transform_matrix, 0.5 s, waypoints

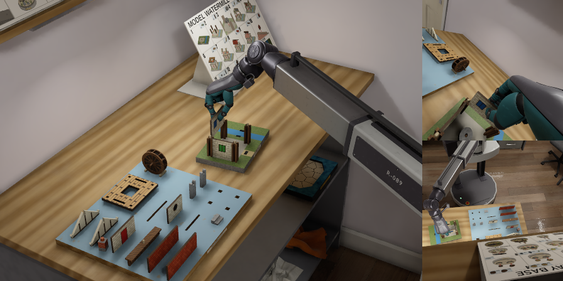R 706 -487 976, 5 11 -99, 100 -4 5, 1, tips 15 41 122, 23 58 122, 7 55 122, -8 29 64, -17 31 56. Base. Camera 336 1049 1954, 20 -80 -56, -97 -24 -2
matrix: 0.036 0.998 0.051 0.706 0.993 -0.041 0.107 -0.487 0.109 0.046 -0.993 0.976; gripper: 0.001; thumb: 0.015 0.041 0.122; index: 0.023 0.058 0.122; middle: 0.007 0.055 0.122; ring: -0.008 0.029 0.064; little: -0.017 0.031 0.056
base: 0.000 0.000 0.000

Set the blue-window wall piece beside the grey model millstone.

matrix: 0.036 0.998 0.050 0.706 0.993 -0.042 0.107 -0.487 0.109 0.046 -0.993 0.951; gripper: 0.000; thumb: 0.016 0.054 0.116; index: 0.022 0.054 0.121; middle: 0.005 0.047 0.118; ring: -0.008 0.029 0.063; little: -0.016 0.031 0.057
